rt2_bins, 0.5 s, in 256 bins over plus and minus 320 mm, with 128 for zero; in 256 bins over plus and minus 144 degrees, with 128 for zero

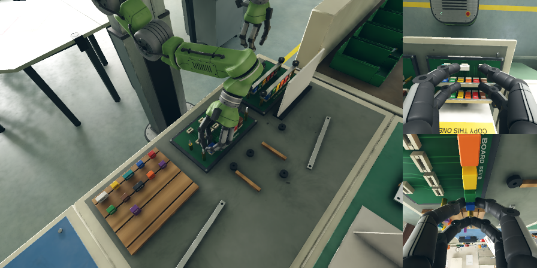R 549 -256 924, 0 -58 -82, 100 0 1, 10, tips 19 -12 147, 18 14 146, -18 7 144, -18 -5 144. L 408 150 1013, 0 0 -100, 0 100 0, 32, tips 18 24 147, 18 -24 147, -18 -24 147, -18 24 147. Base. Camera 799 -498 1492, -43 37 -82, 72 69 -7

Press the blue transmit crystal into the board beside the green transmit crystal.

0 128 128 131 128 128 128 203 128 124 128 128 131 128 128 132 129 128 123 129 128 128 128 128 128 128 192 128 128 128 128 128 128 128 128 128 128 128 128 128 128 128
